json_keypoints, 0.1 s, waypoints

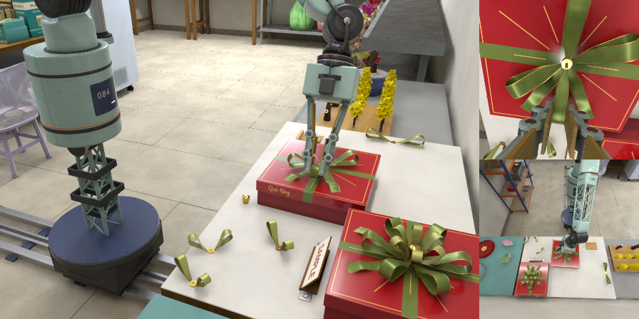R 982 -246 118, -1 -42 -91, 100 -3 1, 19. Base. Camera 1130 -1101 600, -33 81 -48, 93 38 -1
{"arm": {"points": [983.4, -194.9, 226.7, 962.8, -245.1, 117.9, 1002.0, -246.4, 118.1]}, "base": [0.0, 0.0, 0.000]}

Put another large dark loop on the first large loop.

{"arm": {"points": [983.0, -194.9, 226.7, 956.1, -245.1, 117.9, 1008.5, -246.5, 118.2]}, "base": [0.5, 0.0, 0.000]}
